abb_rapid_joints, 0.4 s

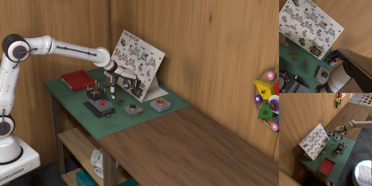R joints 13 13 100 -4 32 -15, 703 -122 109, 3 -1 -100, 98 -17 3, 100, tips 21 6 177, 34 127 178, 9 127 178, -14 57 89, -30 56 82. Torso joints 366. Camera -601 -1577 1217, 61 62 -49, 72 -69 2
MoveAbsJ [13.4,13.3,100.0,-3.7,32.3,-14.8], vmax, fine, tool0;
g_MoveTo 100.0;
Set_thumb [21.1,5.8,176.7];
Set_index [34.2,127.1,178.1];
Set_middle [9.3,127.1,178.2];
Set_ring [-13.9,57.1,89.3];
Set_little [-30.3,56.2,81.9];
Set_torso [366.4];

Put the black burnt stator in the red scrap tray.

MoveAbsJ [5.7,3.2,105.5,-14.5,38.1,-2.5], vmax, fine, tool0;
g_MoveTo 99.9;
Set_thumb [21.2,6.0,176.8];
Set_index [34.1,127.6,178.0];
Set_middle [9.3,127.8,178.2];
Set_ring [-13.9,57.1,93.4];
Set_little [-29.6,55.0,84.7];
